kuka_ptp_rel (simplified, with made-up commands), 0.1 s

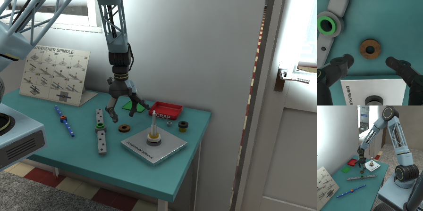R joints 35 39 36 123 -45 32 50, 592 -43 76, 0 0 -100, 97 -25 0, 60, tips 0 -43 176, 30 125 157, 0 40 178, -30 122 159. Torso joints 520. Camera -197 -794 669, 73 52 -45, 58 -81 1

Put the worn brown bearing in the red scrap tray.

PTP_REL {A1 -0.46, A2 0.38, A3 -0.51, A4 -0.08, A5 -0.37, A6 -0.36, A7 0.35}
GRIP(60.7)
